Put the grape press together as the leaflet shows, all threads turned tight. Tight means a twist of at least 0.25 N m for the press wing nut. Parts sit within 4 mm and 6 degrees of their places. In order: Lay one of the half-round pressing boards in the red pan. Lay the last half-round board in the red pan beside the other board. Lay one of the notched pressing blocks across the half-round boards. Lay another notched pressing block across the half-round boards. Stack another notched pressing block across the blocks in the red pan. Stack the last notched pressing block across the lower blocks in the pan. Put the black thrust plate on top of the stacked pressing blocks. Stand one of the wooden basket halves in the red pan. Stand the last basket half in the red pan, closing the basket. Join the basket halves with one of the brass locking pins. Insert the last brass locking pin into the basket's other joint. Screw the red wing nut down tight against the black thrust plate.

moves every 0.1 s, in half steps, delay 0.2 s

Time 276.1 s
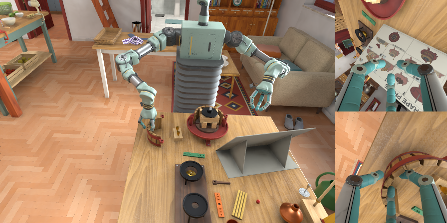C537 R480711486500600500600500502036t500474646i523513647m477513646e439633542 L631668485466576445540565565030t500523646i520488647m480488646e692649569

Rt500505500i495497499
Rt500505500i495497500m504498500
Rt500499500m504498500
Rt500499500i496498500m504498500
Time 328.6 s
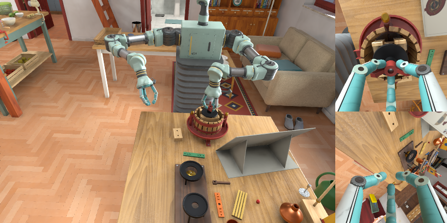C537 R481668489531577444537436433024t500480646i517510646m483510647e418616576 L572683504503600499531498405028t500521648i519489647m480488647e640623511

L499498506500598500500t500492499e501538506
L498500508500588500500t500491498
L498500510502578500500t500490498
L497500512502572500500t500489498
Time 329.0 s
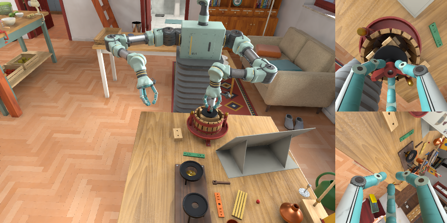C537 R482668489531577444537436432024t500480646i517510646m483510647e418616576 L572683503502600497475497403029t500518649i519489647m477488648e641627512

L497500514502562500500m504500499
L496500516502550500500t500488497
L496502518502534500500t500487494i492504497m513504496
Lt500476486i479512488m527513487
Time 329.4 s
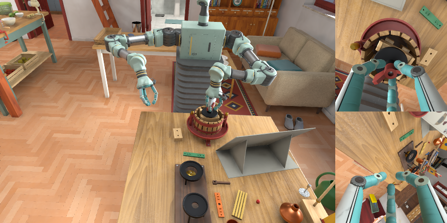C537 R482668489531577444537436432024t500480646i517510646m483510647e418616576 L572683502500600496443497418029t500516650i519489647m473488648e641631513

Lt500467478i469518477m539519475
L497500520t500466477i473516478m542521472
Lt500469479
Li475512481m541520473
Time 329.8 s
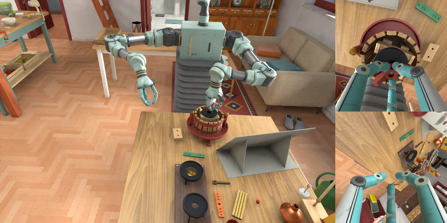C537 R482668489530577444537436432024t500480646i517510646m483510647e417616576 L572683502500600497435497424018t500511647i510496642m474489647e641633514

Lt500476486i481509487m533516482
Lt500492496i493503496m512506496
Lt500501500i501500500m500499500
Lt500502500i502498500m499499500
Lt500502500i503496501m498498500
Lt500502499i503496501m497497500
Lt500516498i513490503m492493499
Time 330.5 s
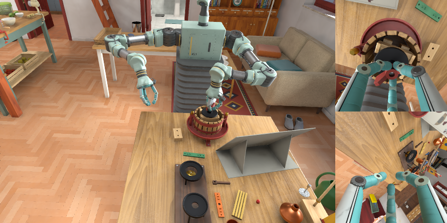C537 R482668489530577444537436432024t500480646i517510646m483510647e417616576 L573683502500600497435497424022t500514648i512499642m472489648e642633514

Lt500522497i515489503m493493499
Lt500523498i512490503m497495499
Lt500520499m502499500
L488492509t500514500i503497501m505501500
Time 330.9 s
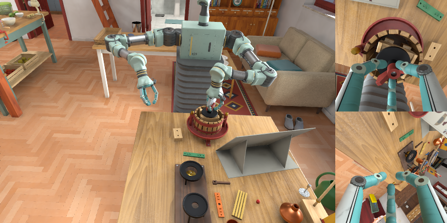C537 R482668489530577444537436433024t500480646i517510646m483510647e418616576 L574684503500600497435498424041t500523645i521490644m466483647e642633514

L488474507t500511501m506502500
L488450507t500509502m504502500
L489424510498502501500t500506503e495444487
L491406512493498503500t500501502e497432487
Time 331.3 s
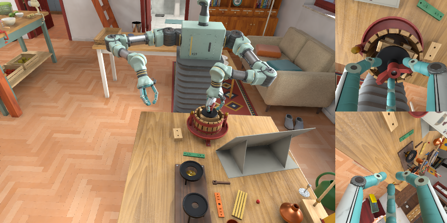C537 R482668489530577444537436433024t500480646i517510646m483510647e418616576 L574683503500600497435498424054t500538644i528484646m469482647e642633514

L501400515484486509500t500495501
L509400514474472516500t500491500
L515408516465460525500t500491500
L514416518460454530500
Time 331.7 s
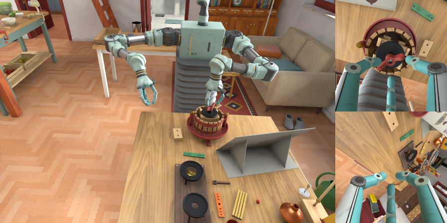C537 R481668490531577444536436433024t500480646i517510646m483510647e417616576 L571671504499600494436495424056t500543647i528484646m471483647e641623512

L512422521459454534500
L509426523461456536500
L508434520465460535500t500499500
L508442518472466533500
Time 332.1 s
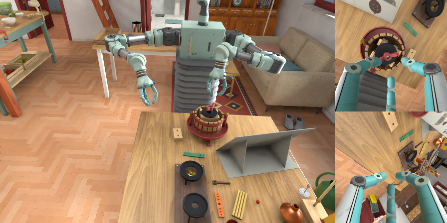C537 R482668489531577444537436433024t500480646i517510646m483510647e418616576 L573658506489596473456471415050t500534647i528484646m471484647e648613513

L507454512477474528500
L506466508485480521500
L503478505491488512500
hold
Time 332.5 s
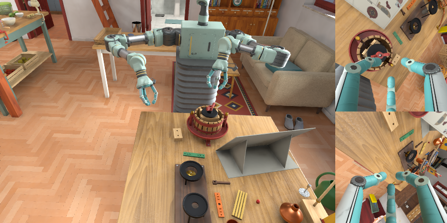C537 R481668489531577444537436433024t500480646i517510646m483510647e418616576 L574648508480587454479451415050t500533647i528484646m471484647e652605515

hold
hold
hold
hold
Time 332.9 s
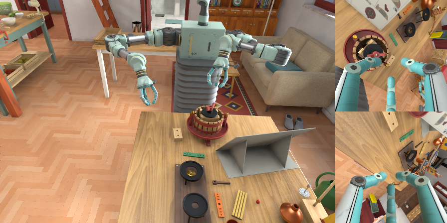C537 R482668489531577444537436433024t500480646i517510646m483510647e418616576 L574646508478584450487447416050t500533647i528484646m471484647e652603515

L503498503
hold
hold
hold
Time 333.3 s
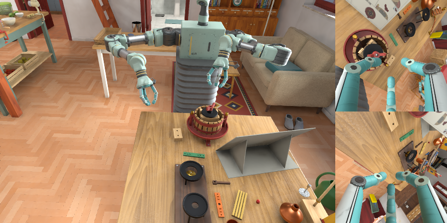C537 R481668489531577444537436433024t500480646i517510646m483510647e418616576 L574646508478584450487447417050t500533647i528484646m471484647e652603515

hold
hold
hold
hold
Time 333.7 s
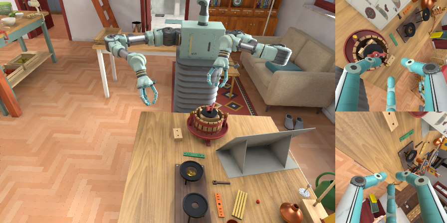C537 R481668489531577444537436433024t500480646i517510646m483510647e418616576 L574646508478584450486447417050t500533647i528484646m471484647e652603515

done
